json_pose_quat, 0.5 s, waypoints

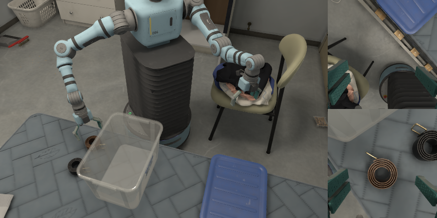R 232 -506 105, 27 5 -96, 20 -98 0, 120. L 552 211 315, 0 0 -100, 0 -100 0, 120. Camera 1195 -552 1216, -62 31 -72, 45 89 0
{"right": {"position": [0.232, -0.506, 0.105], "rotation": [0.014, -0.985, -0.099, -0.141], "gripper": 0.120}, "left": {"position": [0.552, 0.211, 0.315], "rotation": [0.000, -1.000, 0.000, 0.000], "gripper": 0.120}}

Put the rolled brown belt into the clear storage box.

{"right": {"position": [0.231, -0.507, 0.089]}, "left": {"position": [0.552, 0.212, 0.299]}}
